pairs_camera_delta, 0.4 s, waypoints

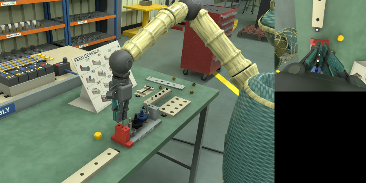R -69 98 1088, -4 90 44, -69 -34 64, 7. Base. Camera 1527, 4 -90 -44

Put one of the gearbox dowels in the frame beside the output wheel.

position x=-1 y=+7 z=+3 rotation rx=-0.1 ry=-0.1 rz=+0.2 grip=-7 | base forward=+0 left=+0 turn_left=+0.0
